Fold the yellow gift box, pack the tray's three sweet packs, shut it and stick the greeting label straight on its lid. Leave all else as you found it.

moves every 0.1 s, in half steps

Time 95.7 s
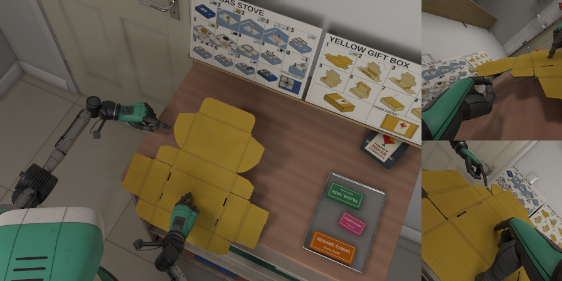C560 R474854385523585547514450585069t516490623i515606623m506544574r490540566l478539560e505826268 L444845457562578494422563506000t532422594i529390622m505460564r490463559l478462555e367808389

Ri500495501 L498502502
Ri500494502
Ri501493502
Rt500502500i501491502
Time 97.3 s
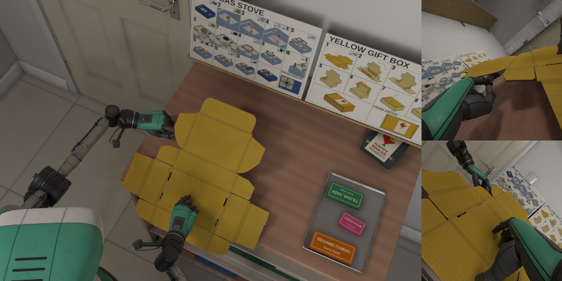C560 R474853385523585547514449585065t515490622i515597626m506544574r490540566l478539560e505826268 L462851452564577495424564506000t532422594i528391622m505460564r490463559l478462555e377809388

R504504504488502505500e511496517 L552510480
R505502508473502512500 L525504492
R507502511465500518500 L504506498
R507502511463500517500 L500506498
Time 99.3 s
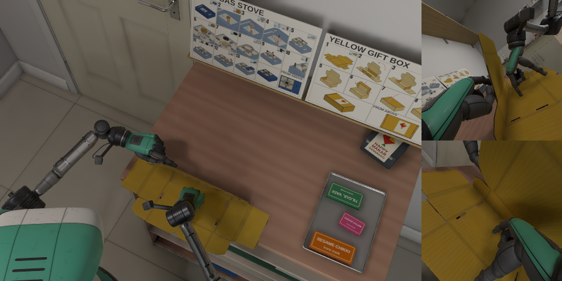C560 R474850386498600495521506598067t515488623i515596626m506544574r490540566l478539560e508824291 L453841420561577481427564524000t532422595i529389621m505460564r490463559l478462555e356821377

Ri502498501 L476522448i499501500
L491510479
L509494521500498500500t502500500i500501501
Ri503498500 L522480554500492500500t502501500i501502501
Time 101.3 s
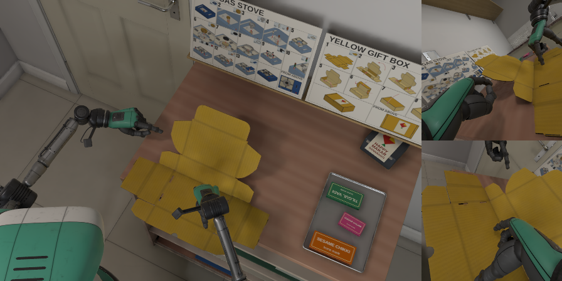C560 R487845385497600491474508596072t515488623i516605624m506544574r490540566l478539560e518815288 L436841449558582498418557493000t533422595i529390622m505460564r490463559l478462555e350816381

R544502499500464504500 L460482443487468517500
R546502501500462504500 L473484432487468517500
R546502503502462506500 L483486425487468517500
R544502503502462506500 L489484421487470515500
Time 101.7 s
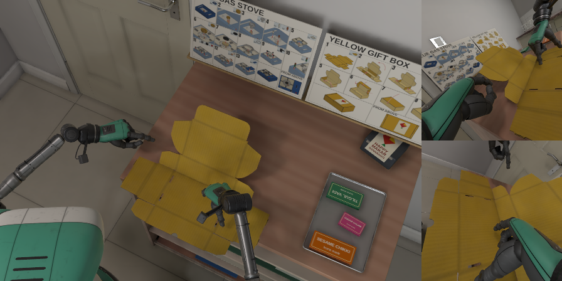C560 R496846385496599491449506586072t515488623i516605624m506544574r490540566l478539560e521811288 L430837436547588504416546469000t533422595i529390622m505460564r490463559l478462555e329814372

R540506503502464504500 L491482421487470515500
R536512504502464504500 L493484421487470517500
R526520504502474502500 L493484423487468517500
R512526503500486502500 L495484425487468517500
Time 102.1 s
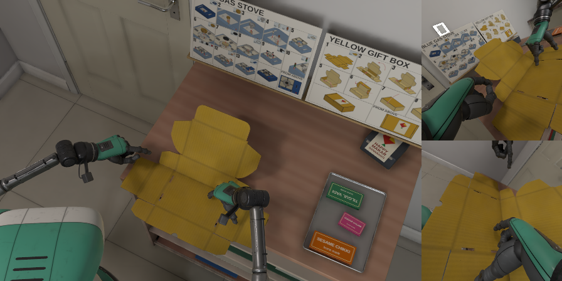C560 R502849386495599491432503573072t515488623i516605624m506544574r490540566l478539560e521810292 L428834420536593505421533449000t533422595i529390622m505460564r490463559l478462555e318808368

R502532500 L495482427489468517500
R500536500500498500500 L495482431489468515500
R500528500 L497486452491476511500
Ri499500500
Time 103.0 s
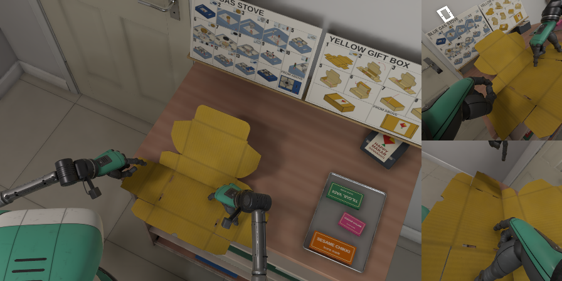C560 R502852386493600494431500572073t515487623i516606624m506544574r490540566l478539560e520812292 L427831407526596505429523433000t533422595i529390622m505460564r490463559l478462555e319812365

Ri498499500
Ri498498500
Rt500502501i499497501
Ri499496501
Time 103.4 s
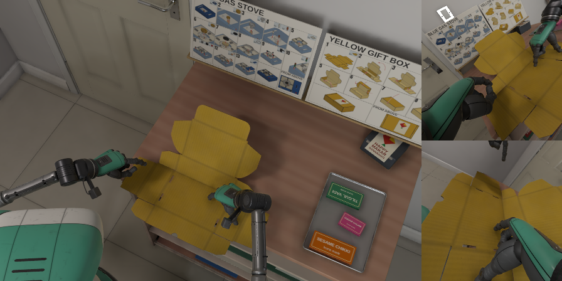C560 R502852386493600494431500572072t515487623i515605623m506544574r490540566l478539560e520812292 L427831407526596505429523433000t533422595i529390622m505460564r490463559l478462555e319812365

Ri499495501
Ri499494502
Ri499493502
Rt500503501i499491502
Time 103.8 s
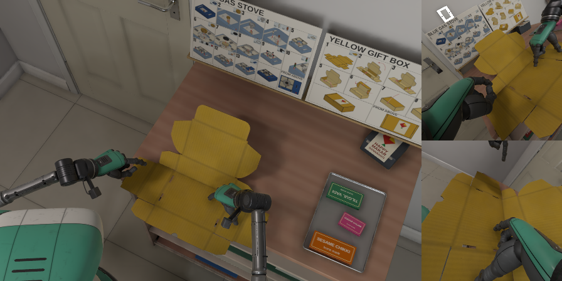C560 R502852386493600494431500572072t515487623i515605624m506544574r490540566l478539560e520812292 L427831407526596505429523433000t533422595i529390622m505460564r490463559l478462555e319812365

Ri499491502
Ri499490502
Ri499490502
Rt500504501i499489503 Lt500505506i499500500m500500501
Ri499488503 Lt498524521i494502501m500499503r500499501
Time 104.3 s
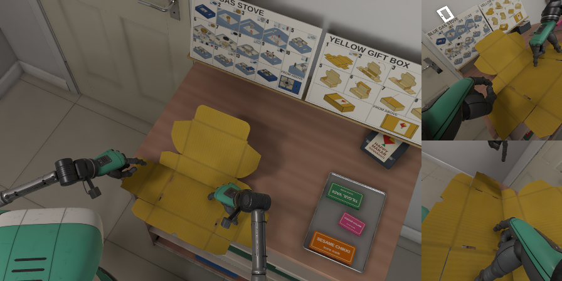C560 R502852387493600494431499572071t515487623i515603624m506544574r490540566l478539560e520812292 L427831407526596505429523433000t533425598i528390622m505460564r490463559l478462555e319812365

Lt490560532i491503502m501499505r500499503l500500501
Lt488573523i492504502m501498508l501499503
Lt486561507i493503501r500498505
Lt490537496m500498505l501500502
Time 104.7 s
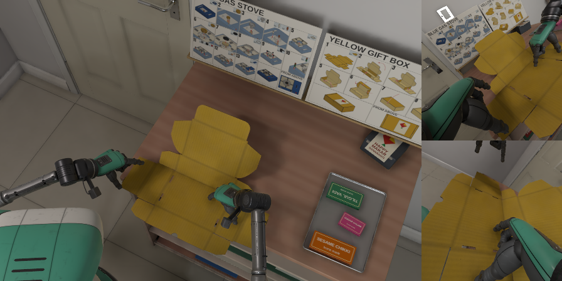C560 R502852387493600494431499572070t515488623i515603624m506544574r490540566l478539560e520812292 L427831407526596505429523433060t519501626i517394624m506458572r490461563l479462557e319812365

Li497501500m500498503r500499503l500500501
Ll500500501
Lr500500501
Ll500499501
Le496492506
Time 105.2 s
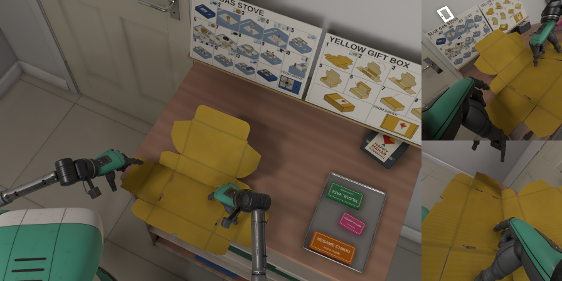C560 R502852387493600494431499572070t515488623i515603624m506544574r490540566l478539560e520812292 L427831407526596505429523433071t515512623i515395624m506456575r490460566l479462559e319812365

Le489476515
L502502502e487466519
L511516485502498498500e492488503
L521538461506496496500
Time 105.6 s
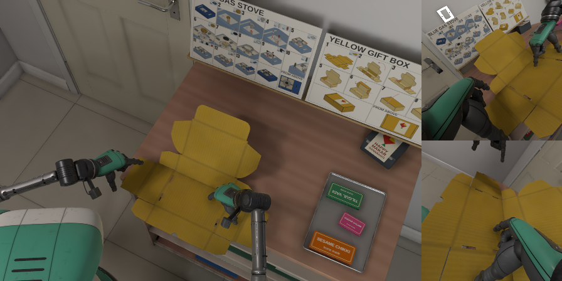C560 R502852387493600494431499572070t515488623i515603624m506544574r490540566l478539560e520811292 L428832407526596506430523433071t515512623i515395624m506456575r490460566l478461559e317807367

L528550442513490491500
Rt500503500 L526548438521484483500
L527542436525482480500
L530540438527482480500
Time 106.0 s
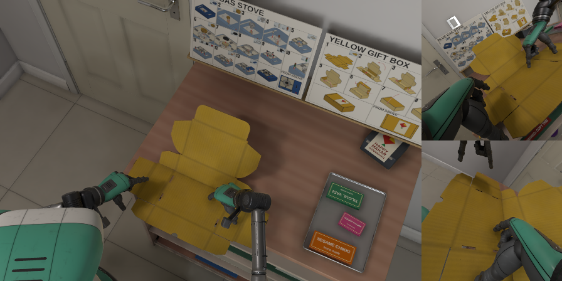C560 R502852387493600494431499572069t515489623i515603624m506544574r490540566l478539560e520812292 L433841394534592520438538431072t515512623i515395624m506456575r490460566l478461559e319819351

Rt500503501 L542534445529480480500
L553528452529480480500
L561524456529480480500e573544369
L561524456529480482500e576528381
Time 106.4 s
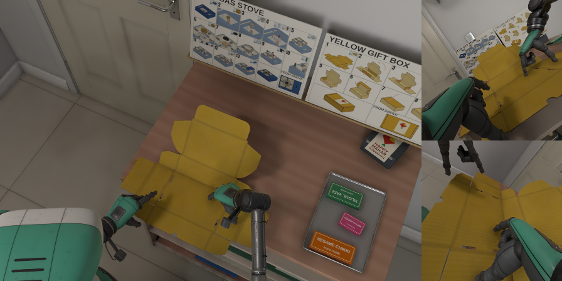C560 R502852387493600494431500572068t515490623i515603624m506544574r490540566l478539560e520812292 L443847383543580542454559434072t515512623i515395624m506456575r490460566l478461559e330830324

L563524456529480482500e577518407
Rt500502500 L567522461529480482500e574516449
L567514485529482480500e569526511
L565502515529484480500e568530555
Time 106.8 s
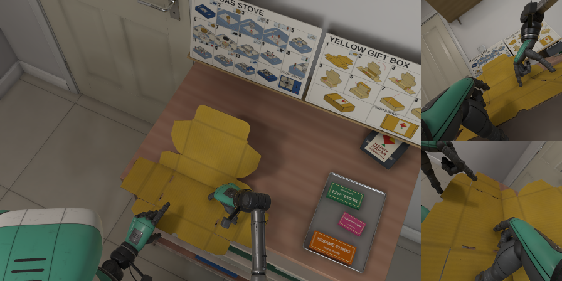C560 R502852387493600494431500572068t515490623i515603624m506544574r490540566l478539560e520811292 L457851375546564562471577443072t515512623i515395624m506456575r490460566l478461559e345835313

L544486523521488485500e549522546
L519470511506496494500e519508521
Rt500502500 L504462504496500500500e497502514
L502458506492504503500t502496502e493502520
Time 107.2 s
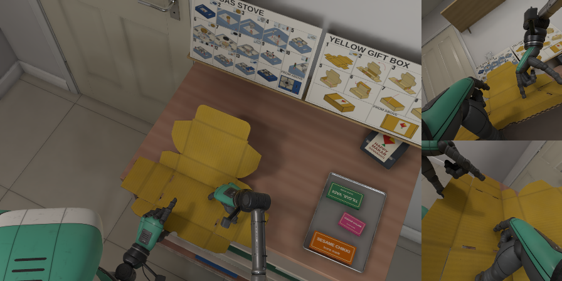C560 R502852387493600494431500572068t515491623i515603624m506544574r490540566l478539560e520812292 L462847377546556569478583448075t514516622i515395624m506456575r490460566l478461559e351838319

L507462517483506507500t502495502e501502520
Rt500502501i501488503 L514466525471510512500t502493503e510504523
L518468533465512514500t501491503e520506535
L519470537465514514500t502490503e524506556
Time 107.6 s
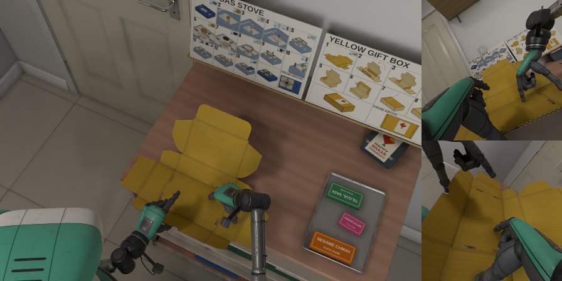C560 R502852387493600494431500572067t516491623i514603624m506544574r490540566l478539560e520811292 L464840381545569556470571436075t515516622i515395624m506456575r490460566l478461559e353838325

Rt500501500 L523478540465514514500t501491503e529504574
Ri501488503 L525484544465516514500t501492503e534500589
L525492546465516514500e535494597
L525498548465514514500e538488589
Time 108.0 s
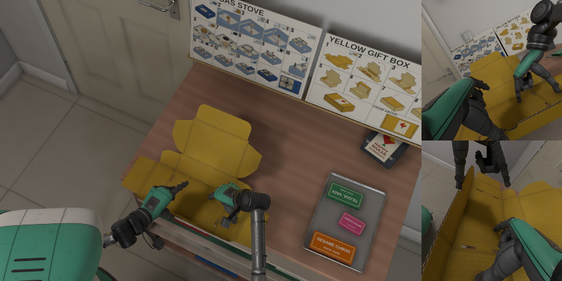C560 R502852387493600494431500572067t516491623i515603624m506544574r490540566l478539560e520812292 L468838388542584534458551425072t515513623i515395624m506456575r490460566l478461559e359838341

L518514533465512514500t501493502
L507536513467510512500
L498552498469510510500t500494502
Rt499501500i501488503 L496562496469508512500
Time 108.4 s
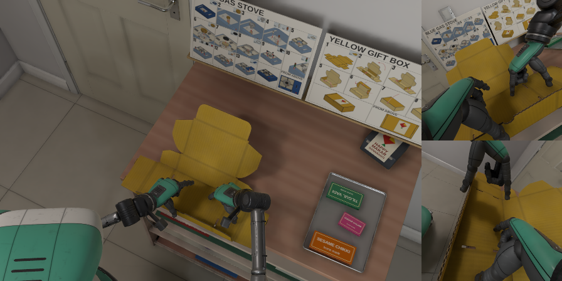C560 R502852387494600494431500572067t516491623i515603624m506544574r490540566l478539560e520811292 L470843391537592510449529419068t517509624i515395624m506456575r490460566l478461559e363837349

L496560498469508512500t498498501
Ri502488503 L496562498469508510500
L496558500477506506500t498501500
L496556500
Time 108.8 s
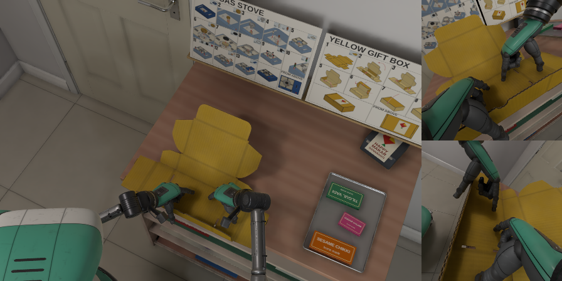C560 R502852387494600494431500573067t516491623i515603624m506544574r490540566l478539560e520811292 L469855389531595490444510418068t516509624i515395624m506456575r490460566l478461559e363836350

L498538502t498501499
Rt499502500 Lt498502499
hold
L500518506t499502500
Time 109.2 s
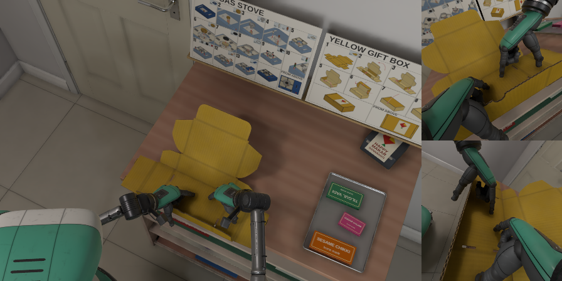C560 R502852387494600494431500573067t515491623i515603624m506544574r490540566l478539560e520811292 L469857388532594490444511418071t515511623i516393623m506456575r490460566l478461559e362837349

hold
Li499502501
hold
Li499503501
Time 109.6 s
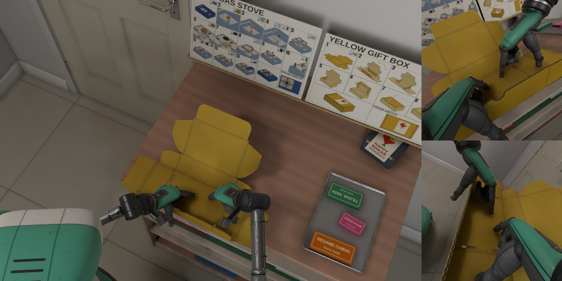C560 R502852387494600494431500573067t515491623i515603624m506544574r490540566l478539560e520811292 L469857388532594491444511418072t514512623i516393623m506456575r490460566l478461559e361837349

hold
Ri502488503 Lt501500500
L500518504
hold
Re492510503 Li498503501
Rt500501501e473530508
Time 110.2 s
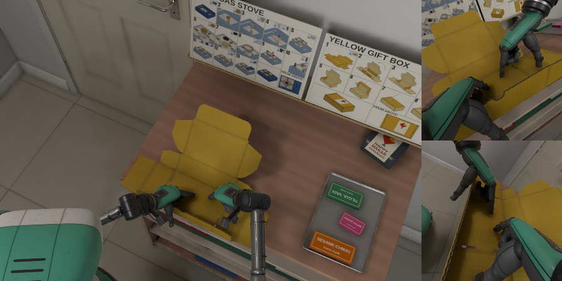C560 R502852387494600494431500573067t515491623i515603624m506544574r490540566l478539560e520812292 L469857388532594491444511418073t515513623i515393623m506456575r490460566l478461559e361837349

R500522496e455546513
Rt500501500e445550516 Lt500499501i499504501
Re440548520
Re436546524
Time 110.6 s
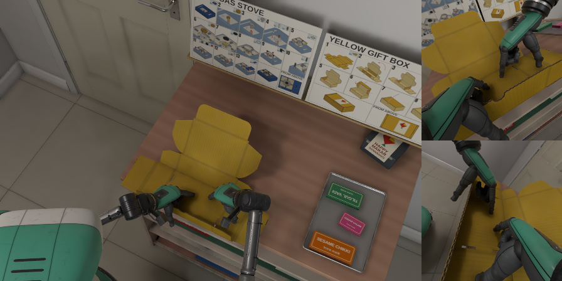C560 R502852387493600494431500573067t515491623i515603625m506544574r490540566l478539560e510821295 L469857388532594491443511418072t516512623i515394623m506456575r490460566l478461559e361837349

R500522496e434542525 Lt499499500
Re434534527
Re452522521 Li499505501
Lt499500500i499506501
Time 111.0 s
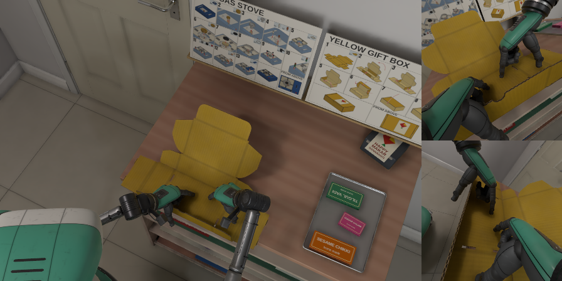C560 R502852387494600494431500573067t515491623i515603625m506544574r490540566l478539560e498828300 L469857388532594491444511418071t515511623i515394623m506456575r490460566l478461559e361837349

Ri503489503 Li499507502
Li499509502
Li499510503
Li499512503
R500516496 Li499513503
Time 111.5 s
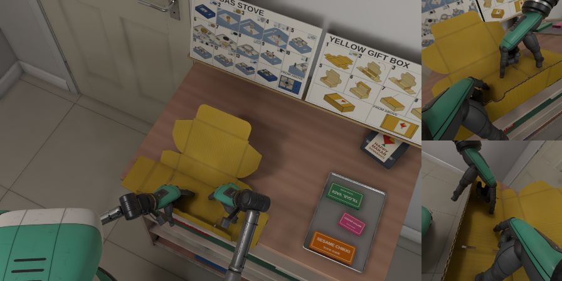C560 R502852387494600494431500573067t515491623i515603625m506544574r490540566l478539560e498828300 L469857389532594491444512418071t515512623i515395623m506456575r490460566l478461559e361837349

R503482492492502495500 Lt500500501i499514503
R507440486492506495500
R517410485494510496500t500498501i501495501e530480506 Li499513503
R529408480496512498500t500497501i499509498e555466492
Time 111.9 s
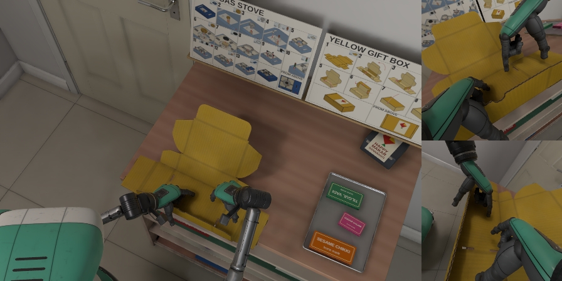C560 R503842384495600492434503575062t515491623i518592627m506544574r490540566l478539560e500826300 L469857389533594491444512418071t515512623i515397624m506456575r490460566l478461559e361837349

R554442470496510498500t500497500i498513497e564464470
R579474459498510500500i498510497
R591494456498510500500
R593498456498510500500i499502499e543474455
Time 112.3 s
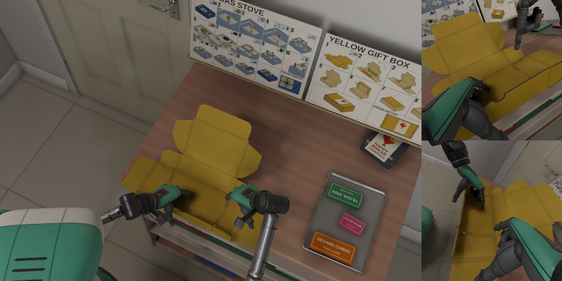C560 R517834377495599491440505580071t515488623i516605624m506544574r490540566l478539560e511821294 L469857389533594491444512418070t515512623i515397624m506456575r490460566l478461559e361837349

R593500466498510500500e543468463
R591502484500510500500
R574510527500510500500 Lt500499500
R554520566498510500500 Lt500498500
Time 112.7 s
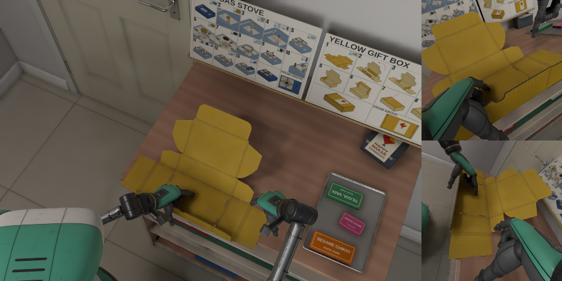C560 R535834374494599491446505584072t515488623i515606623m506544574r490540566l478539560e518815291 L469857389533594492444512418070t515512623i515397624m506456575r490460566l478461559e361837349

R542524591
R534528593500504498500
R497540574 Lt500497501
R459552547 Lt500497501
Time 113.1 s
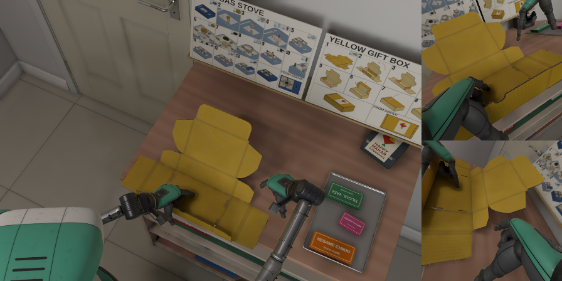C560 R540840390494599490449505586072t515488623i515606623m506544574r490540566l478539560e517808307 L469857389533594492444512418068t515510623i515397624m506456575r490460566l478461559e361837349

R447540506
R458518469
R467506450 Lt500499500
R466504447500498498500
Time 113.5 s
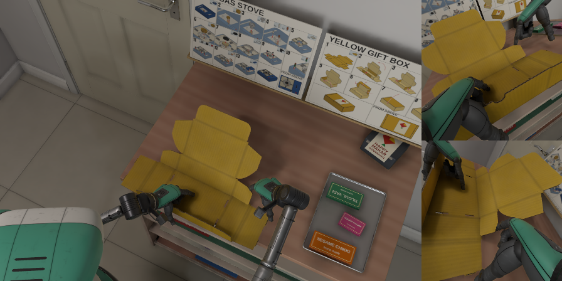C560 R532844387495599491450505586072t515488623i512608622m506544574r490540566l478539560e514815300 L469857389533594492444512418066t516508624i515397624m506456575r490460566l478461559e361837349

R457502455507498490500i503498502
R450490468517498481500i503498501
R441484484522500475500
R436482498518502475500
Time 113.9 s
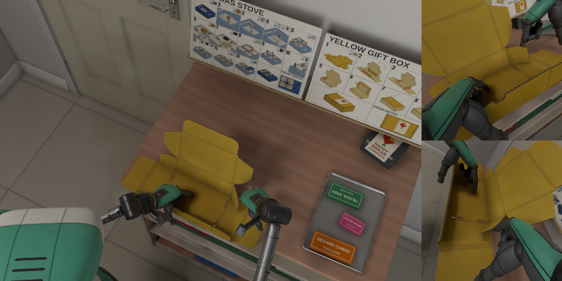C560 R522843380506600501450502586070t515488623i516602625m506544574r490540566l478539560e511822286 L469857389533594491444512418066t516508623i515397624m506456575r490460566l478461559e361837349

R435488512512506475500
R438496522508512474500i501506498
R442510530508518478500i501507498
R447520536509522483500i501508497
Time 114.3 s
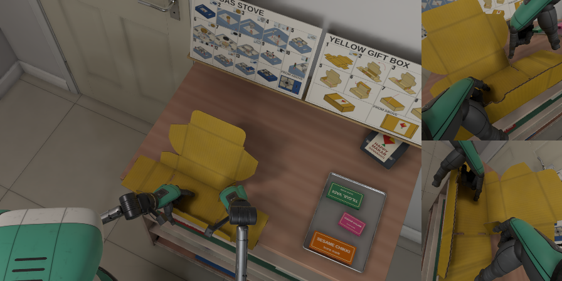C560 R510842384524597507458504591070t515488623i516602625m506544574r490540566l478539560e507825283 L469857389533594491444512418066t516508623i515397624m506456575r490460566l478461559e361837349

R457530541511524485500i500507497e457528515
R469532540511524487500i500506498
R484524527509516491500
R495506508504506496500i500506498
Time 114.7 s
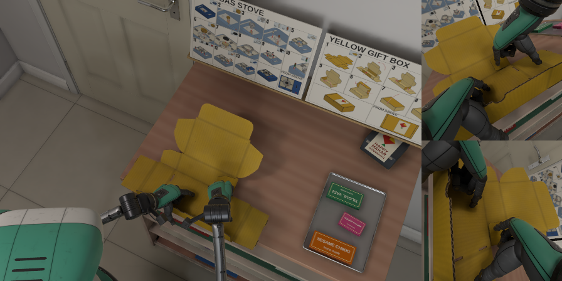C560 R504847391534594509473501596072t515488623i516607623m506544574r490540566l478539560e499830286 L469857389533594491444512418066t516508623i515397624m506456575r490460566l478461559e361837349

R506472476498498502500i499503499
R510442449493494508500
R515426431491492513500i499500500
R515430425487488519500i500498501
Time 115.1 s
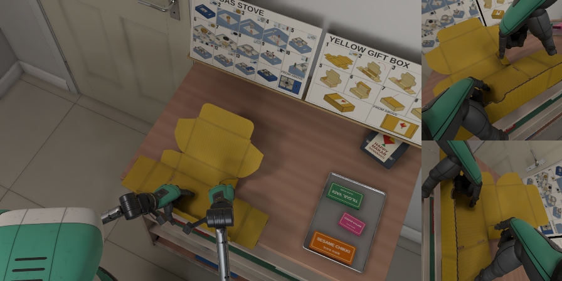C560 R505837382530595507470502595073t515488623i515609623m506544574r490540566l478539560e503828282 L469857389533594491444512418066t516508623i515397624m506456575r490460566l478461559e361837349

R516448419485486521500i500497501
R516466411485484521500
R517482403485484521500e506492446
R517490401485484521500e498496446
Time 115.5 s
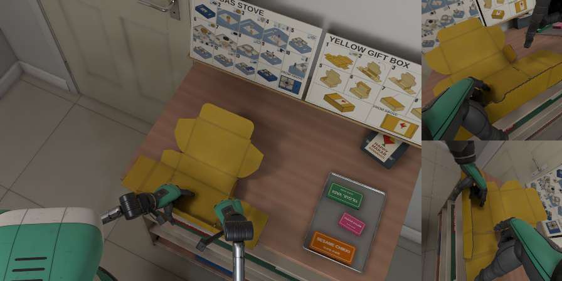C560 R507829364516599501460506591071t515488623i515606624m506544574r490540566l478539560e507825273 L469857389533594491444512418066t516508623i515397624m506456575r490460566l478461559e361837349

R515500403483486521500e496494442
R516516413483486521500e509478432
R518550447483484521500e507480450
R521576485485484521500
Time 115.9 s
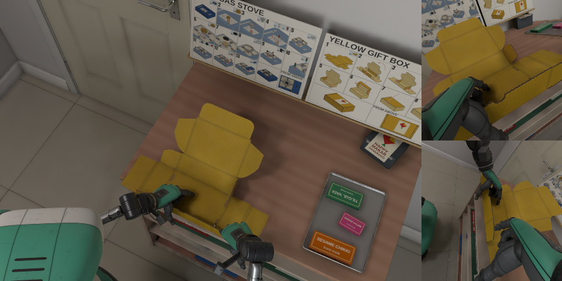C560 R509833347502600491450509586071t515488623i515606624m506544574r490540566l478539560e507823261 L469857389533594491444512418066t516508623i515397624m506456575r490460566l478461559e361837349

R530558530485488515500
R536522559487490507500
R527500576488492501500
R506498583488492501500
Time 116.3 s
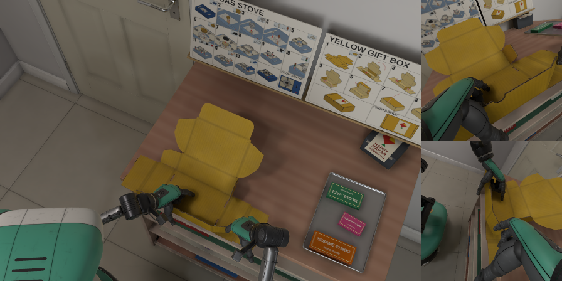C560 R515841356496598482442512580071t515488623i516605624m506544574r490540566l478539560e513820273 L469857389533594492444512418066t516508623i515397624m506456575r490460566l478461559e361837349

R478496579490492501500
R459496567490492503500e513484571
R443496548490492503500i499502499e506488553
R436496528490492501500e499496538
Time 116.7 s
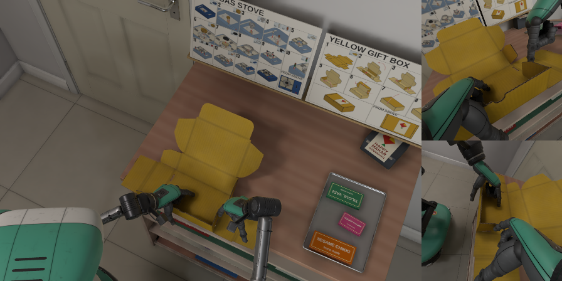C560 R508840369496596473437518575071t515488623i515604624m506544574r490540566l478539560e515817289 L469857389533594492444512418066t516508623i515397624m506456575r490460566l478461559e361837349

R430498503490490501500e501496516
R435498485490490503500i500503499e506494498
R461498483
Ri501501500
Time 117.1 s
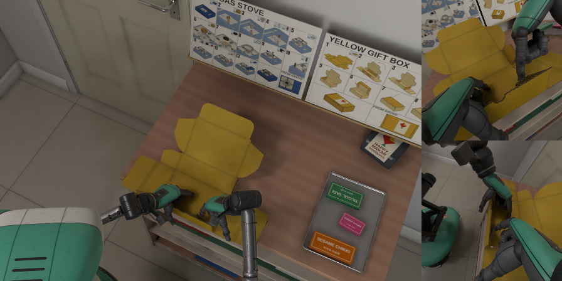C560 R496839368497594467432522570072t515488623i514606623m506544574r490540566l478539560e516817291 L469857389533594492444512418066t516508623i515397624m506456575r490460566l478461559e361837349

Ri501499500
Ri501497501
Ri501497501
Ri501496502
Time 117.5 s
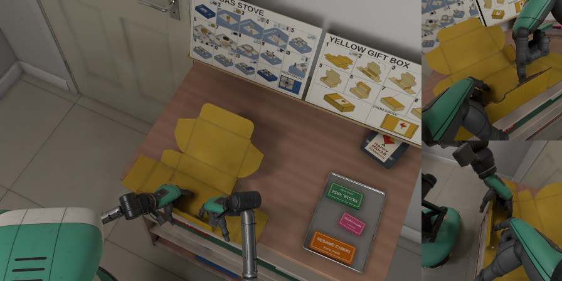C560 R495839368496594467432522570071t515488623i515605624m506544574r490540566l478539560e516817290 L469857389533594492444512418066t516508623i515397624m506456575r490460566l478461559e361837349

Ri501495502
R502502502i501494502
hold
hold
Ri501499500 Lt501500500
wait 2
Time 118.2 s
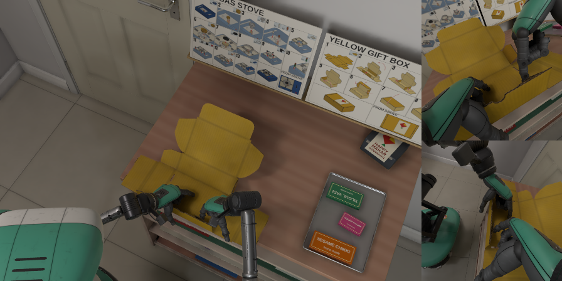C560 R496839368496594467432522570068t515488623i516600625m506544574r490540566l478539560e516817290 L469857389533594491444512418066t516508623i515397624m506456575r490460566l478461559e361837349

hold
Ri500499500
Lt499499500
hold
Ri500498501
hold
R503494508i500497501e507492509
R508480527e518476523
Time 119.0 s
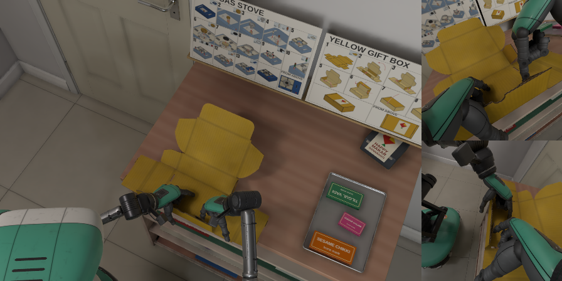C560 R496839368496594467432522570067t515488623i515598626m506544574r490540566l478539560e516816291 L469857389533594491444512418065t516507623i515397624m506456575r490460566l478461559e361837349

R515468541e517470541
R517462549i500500499
R519468541502504502500i500505499
R529482518512516507500i500509498
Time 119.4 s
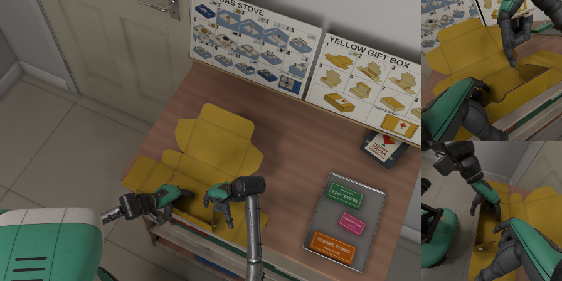C560 R499832376495594467433521571067t515488623i515598626m506544574r490540566l478539560e518811299 L469857389533594491444512418065t516507623i516397624m506456575r490460566l478461559e361837349

R540496497519526511500
R545504487521530514500i500504499
R545504485521530514500
R543506485521530514500
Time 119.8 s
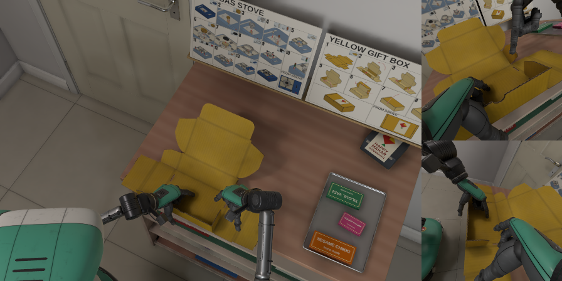C560 R506832375482597483447505585071t515488623i515605624m506544574r490540566l478539560e519814288 L469857389533594491444512418065t516507623i515397624m506456575r490460566l478461559e361837349

R545506485521530514500
R545506483521532515500
R545504481521532515500
R546506479521530514500
